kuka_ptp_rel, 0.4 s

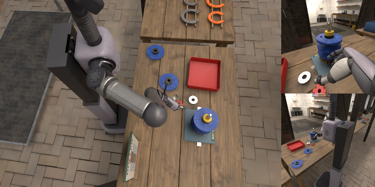R joints 107 40 21 132 3 81 26, 447 -173 153, 65 36 -67, 48 -88 0, 44, tips 13 1 105, 12 77 106, 5 37 62, -9 34 55. Torso joints 845. Base. Camera 282 -510 1141, -6 38 -92, 100 -3 -8

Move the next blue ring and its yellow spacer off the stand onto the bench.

PTP_REL {A1 14.25, A2 8.17, A3 -5.75, A4 -2.61, A5 9.24, A6 -7.05, A7 -5.43}
